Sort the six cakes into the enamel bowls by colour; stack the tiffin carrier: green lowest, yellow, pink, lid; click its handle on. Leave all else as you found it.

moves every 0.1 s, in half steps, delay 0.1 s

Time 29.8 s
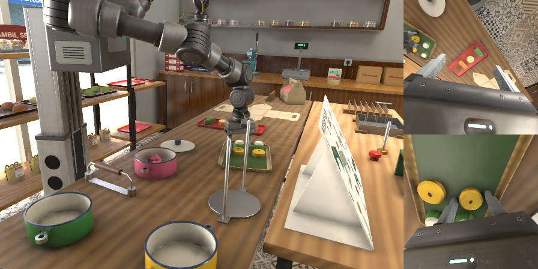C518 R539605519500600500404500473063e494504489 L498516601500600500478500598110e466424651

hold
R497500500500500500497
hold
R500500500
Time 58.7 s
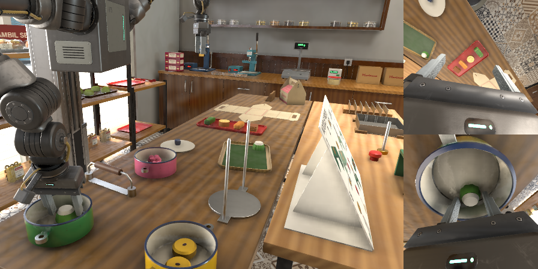C518 R422601403499596529400499497053e385486382 L498516601500600500478500598110e466425651

R525410537496488499500
R546432562493478499500
R565456580492470500500
R577480591490464499500
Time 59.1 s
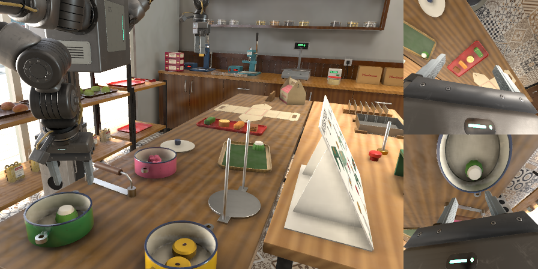C518 R427584409498596527401501490064e379482383 L497516601500600500478500598110e466425651

R580492593490464499500
R575498595490464496500
R576498598490464496500
R575498595490464496500e672528524
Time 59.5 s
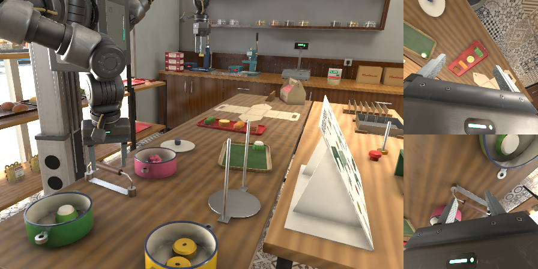C518 R442582427493598519406500466064e404487380 L498516601500600500478500598110e466424651

R580500596491464495500e678520541
R580500596491464495500
R580500596490466493500
R577498596491466492500e662496591
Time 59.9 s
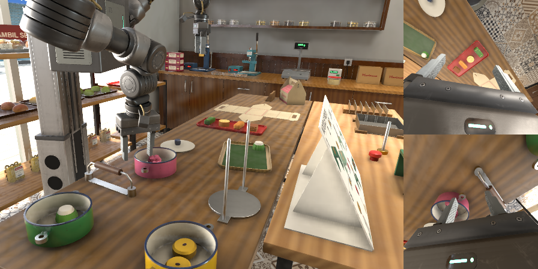C518 R459582448493599509419500442064e438492387 L498516601500600500478500598110e466425651

R577500596493464493500e651480602
R578498595493464493500e637470611
R580500593494464492500e614480615
R585502590493464490500e596488608
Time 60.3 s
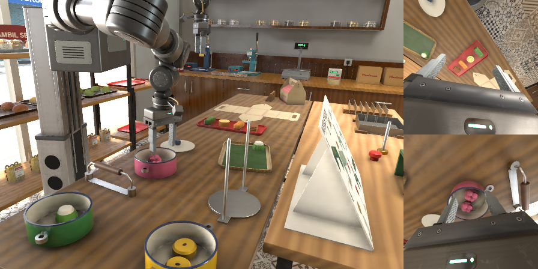C518 R472582464496600503432500426064e468489407 L498516601500600500478500598110e466424651

R589504583494466489500
R598506580495466490500
R597510574495466490500
R600510574497464489500
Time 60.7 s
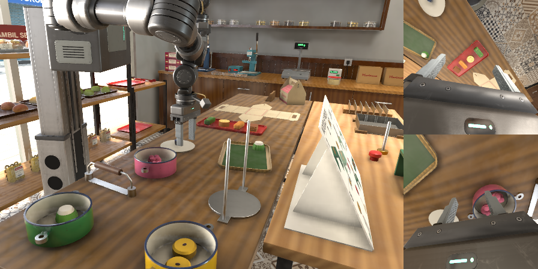C518 R490582481502600499452500412064e484488428 L498516601500600500478500598110e466424651

R600510574497464489500
R603510574497464489500
R603510574498464487500
R602510573498466487500
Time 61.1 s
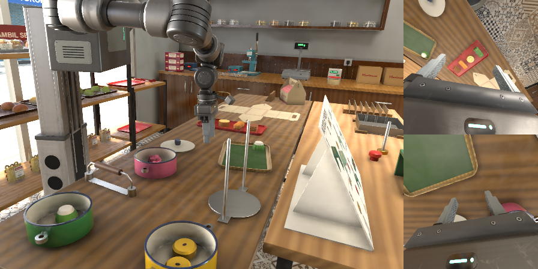C518 R512585498510599497477499403064e492489445 L498516601500600500478500598110e466424651

R603510574498464487500
R603510574501464487500
R603510574501464487500
R602510573501466487500
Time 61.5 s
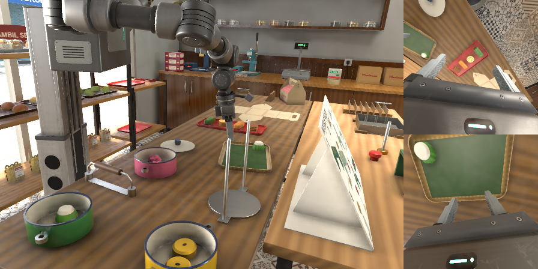C518 R532587513518598500501500400064e496491462 L498516601500600500478500598110e466424651

R600510574501466487500
R597510572502466489500
R593510568504468490500
R581508557504472490500
